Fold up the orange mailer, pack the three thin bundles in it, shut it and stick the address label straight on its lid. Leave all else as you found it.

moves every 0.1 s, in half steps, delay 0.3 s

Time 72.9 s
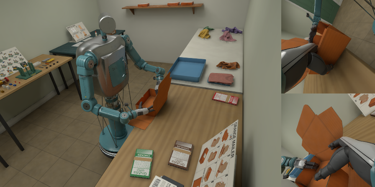C534 R498716528541504591591498459096t515488623i521606624m504607626e390696513 L526732573529592473549510586008t516462622i521439624m505438624e482690660

L500498500489502495500
Rm492498499 L501498498t503479490i499517493m500509495
hold
hold
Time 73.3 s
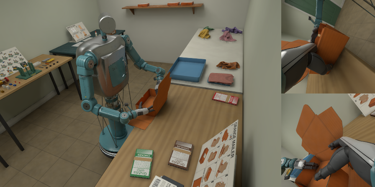C534 R498716528541504591591498459096t515488623i521606624m504606626e390696513 L526731574530589465552516584008t516461621i521438624m504438625e481690662

hold
hold
Rm492500500 L499502498495500490500t502485494i500513495m501508496
L496504499490500478500t501489496i500510496m501506497
L494506500489500474500t500492498i500508497m500505498
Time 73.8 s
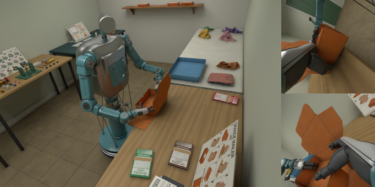C534 R498716528541504591591498459096t515488623i521606624m504605625e390696513 L526731574530588464552516584008t516461621i520438624m504438624e480690662

Rm492501500 L496508499490498472500t499493498i500507498m500504498
L498510499491498476500t497493498i500506498m500503499
L499516502493498481500t497491497i500507498m500505499
Rm492500499 L499522502496500486500t497491497m500504499e474508503
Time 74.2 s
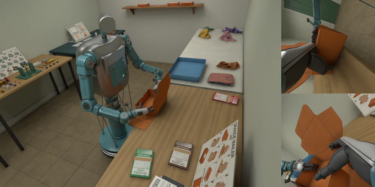C534 R498716528541504591591498459096t515488623i521606624m504605625e390696513 L525732573541582460554513583010t518463622i521438624m504438624e475691665

L499528504t499489497i499506499m500503500
L501532504t499489497i499505499
L501536504m500501500
L501538504496504493500t499490497
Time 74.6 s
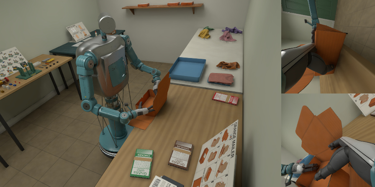C534 R497716528541504591591498459096t515488623i521606624m504606625e390696513 L525731573549576458553512584010t517465623i521440624m504440624e472692666

L501538504
Lt500490497i500504499
L501538504
hold
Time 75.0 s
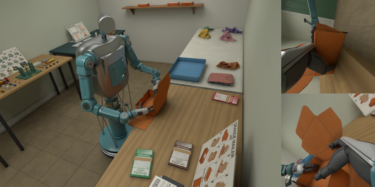C534 R497716528540504591591498460096t515488623i521606624m504607625e391696513 L525731573549577459552512585010t516465623i521440624m504440624e471692666

Rm492499500
hold
hold
hold
Rm492499500
hold
hold
L499538504
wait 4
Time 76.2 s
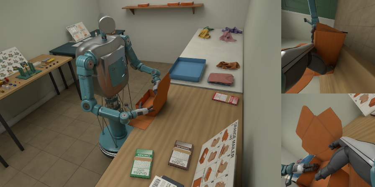C534 R497716528540504591591498460096t515488623i521606624m504606625e391696513 L526732573549577459552512585010t516465623i521440624m504440625e472692665

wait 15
L497534503t501487496i500506498m500503499
L497530503t502477491i499513495m500506497
L497526503t503471487i499517493m500509496
L497522503t503471486
L497518503t503470485i499518492m500509496
L497514503t503470486
Lm501509496
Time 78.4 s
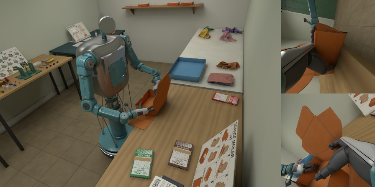C534 R497716528541504591591498459096t515488623i521606624m504606626e390696513 L526731573549577459552512585008t516464623i521441624m504441624e472692666

hold
Rm492501499
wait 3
Rm492501499
hold
hold
Rm492502499
hold
hold
L498516501
L498522501
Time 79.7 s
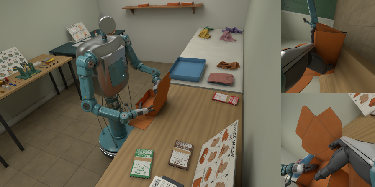C534 R497716528541504591591498459096t515488623i521606624m504606625e390696513 L526731573550577459552511585007t516464623i519441624m505441624e472692666

L498526501
L497532503
Rm492501500 L497534503
L497536503
L497538503
hold
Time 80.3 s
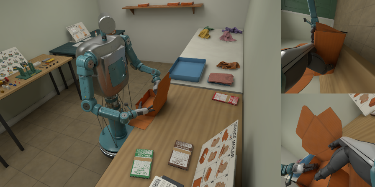C534 R497716528540504591591498460096t515488623i521606624m504607625e390696513 L526732573549577459552512585007t516464623i519441624m505441624e472692666

hold
Rm492499499
hold
hold
hold
Rm492500500
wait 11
Rm493499499
hold
hold
hold
Rm492501500
hold
hold
hold
hold
R498520499505502504500
R496524501504500501500 L497536503t503473488i501515494m500507497
R495524503502500499500 Lt503476489i502513495
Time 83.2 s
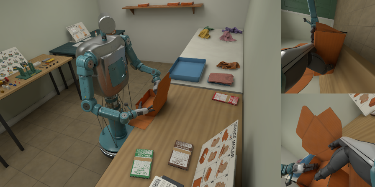C534 R497716528540504591591498460096t515488623i521606624m504606625e390696513 L526732573549577460552511585007t516464623i519441624m505441624e472692666

R495526503502500499500 Lt502477490i501512495m500506497
R493526502502500499500 Lt502478491i501511496m500506498
R493526502502500499500m493498500 Lt502479492m500505498
R493526504502502501500t497500500 L495534503t502480492
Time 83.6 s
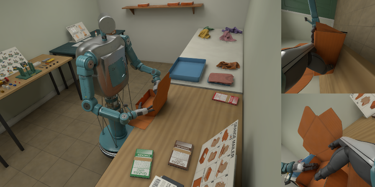C534 R497717528541504591591491460096t516488623i521606624m504608625e391697515 L526732573549577459552512585007t516464623i521441624m504441624e472692666

R493528504502502501500t494499500m494497501 Li499510496
Rt492499499
Rt489498499m495496501 Lt502481493
Rt489498498
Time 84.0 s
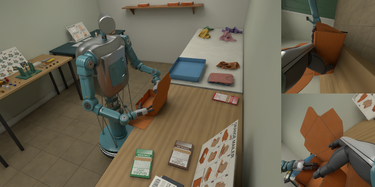C534 R496718529541505591591485460096t522489624i521606624m503608625e392697517 L526732573549577459552512585008t516464623i521441624m504441624e472692666

Rt489498498m495496501
Rt488497498
Rt492495498m495497501
Rt493495498
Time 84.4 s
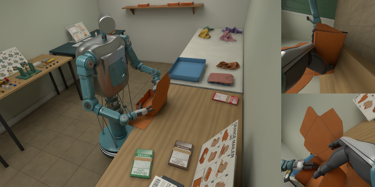C534 R496718529541505591591485460096t517491624i521606624m503606625e392697517 L526732573549577459552512585008t516464623i520441624m504441624e472692666

Rt488496497
Rt487496497m496498500 Lt502477491i500512496m500506498
Rt487496497 Lt503471486i500516493m501508496
Rt487497497 Lt503470486i500517493m501509496
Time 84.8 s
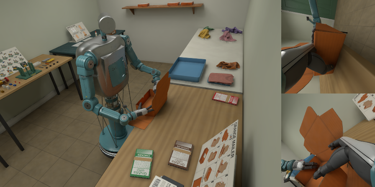C534 R496718529541505591591486460096t518489623i521606624m503606626e392697517 L526732573549577459552512584008t516464623i520441624m504441624e472692666

Rt489497497 L497534503499504491500t504469485i500518492
Rt488497497 L495534503499506489500m500509496
L496534501501506490500
Rt493498498m495499500 L496536501504504489500
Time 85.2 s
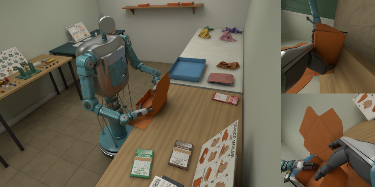C534 R496718529541505591591486460096t513488622i521606624m504605625e392697517 L526732573550577460552511585007t516463623i522442624m505441624e472692666

Rt498498499m494499500 L496536501505504489500
Rt500498500 L496536501505504489500
Rt501499500 L496536501505504489500
Rt502499500m493499500 L496536501507504490500
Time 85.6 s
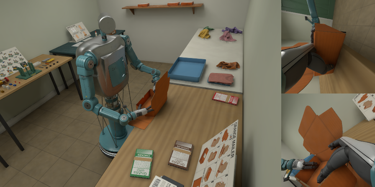C534 R496718529541506591591485460096t508486621i521606624m505605625e392697517 L526732573551577462553507584007t516463623i522442624m504442624e472692665

Rt500500499m493500500 L496536501507502490500
Rt500501500 L495536503505502491500
hold
R498520499509500505500t498502501
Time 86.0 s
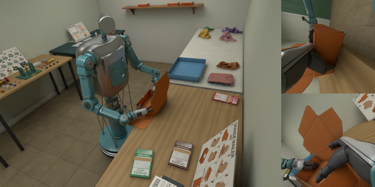C534 R495718529541506591590485460096t512485621i521606624m505606625e392697517 L526732573554577465554501584005t517463623i522443623m504443623e472693664

Rt499502500
Rt499502500m493498500
Rt498501500
Rt499501500
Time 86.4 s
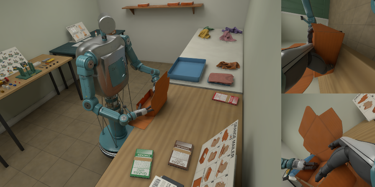C534 R495718529541505591590484460096t512488622i521606624m505607625e392698517 L526732573554576465554500584005t517463623i522443623m504443623e472693664

Rt501500501
hold
R501518498509500511500m492498500 L495536503
R500518500510500514500t500498499 L495538503
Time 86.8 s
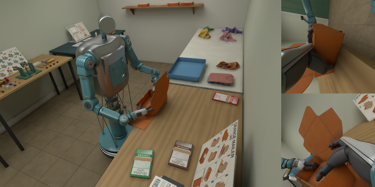C534 R495718529541505591590483460096t513489623i521606624m505606625e392698518 L526732573554576465554500584005t517463623i522443623m504443623e472693664

R500518500
R500518500511500512500t500498498 L495540503
R500518500512500514500t500498499 L495542503
R500518500512502514500
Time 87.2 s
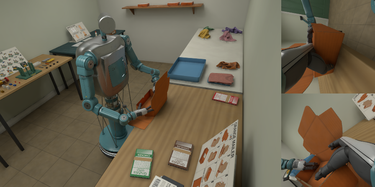C534 R495718529541505591591487460096t515489623i521606624m504606625e391697517 L526732573554576465553500585005t517463623i522443623m504443623e472693664

R500518500510500514500t500500501m493499501
L495544503
R501520498
hold
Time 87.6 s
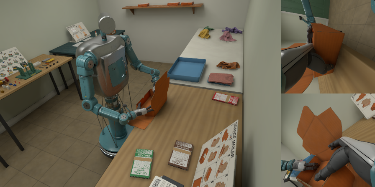C534 R495717529541504591591490460096t515487622i521606624m504606625e390697516 L526732573554577465553501585005t516463623i522443623m504444623e472693664

Rm492498500
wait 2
Rm492499499 L498534501501504498500t502479492i498510496m500504498
L498524501502502501500t500495498i500502499m500501499
L498516499502500501500t500501500i500499500m500499500
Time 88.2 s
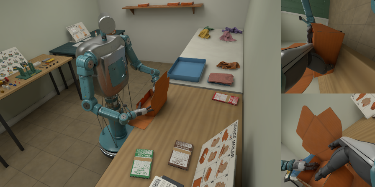C534 R495717529541505591591491460096t515488623i521606624m505606626e390697516 L526732573554577466553501585005t516463623i522443623m504444623e472693664

L501510498503498503500t501502500i501499500m500499500
Rm491499500 L502506494506496508500t501502500i501498500m500498500
L500502492509496513500t501502500i500498500m500497500
L500498492512494516500t500508500i500492501m500492501
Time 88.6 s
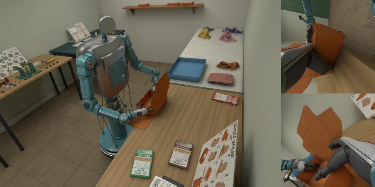C534 R496717529541505591591491460096t515488623i521606624m505606625e390697516 L526732573551580469552500585009t516466623i522442624m504442623e473693663

L500498494514494517500t500514500i500483501m500487501
L500500492514494517500t500515500i499482501m500488501e513502471
L500500492512494516500t499508501i498484500m500492501
Rm491498500 L502500494512492516500t499502501i498493500m500496501
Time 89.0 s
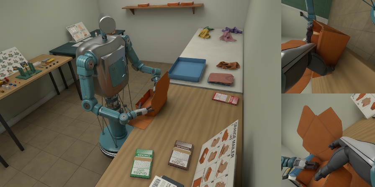C534 R496717529541505591591491460096t515488623i521606624m504606625e390697516 L525732572543588478549498587030t516476624i522429625m504432624e476693659

L502500494512494516500i500502500
L502500494507496511500t500498500i501507501m500499501
hold
hold
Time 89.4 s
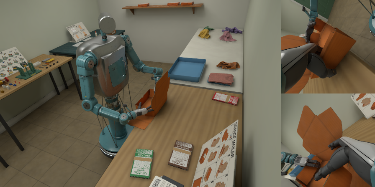C534 R496717529541505591591491460096t515488623i521606624m504606625e390697516 L525731571534593486545497589044t515481625i520419625m504426625e479693653

Li500503500
hold
Li499503499
Li499503499m500501499
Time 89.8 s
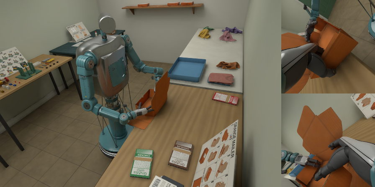C534 R496717529541505591591491460096t515488623i521606624m504606625e390697516 L525731571533594487544497590040t515480624i522425626m504425626e480693652

hold
L500504500i500503500
L499504502
Rm490498500
hold
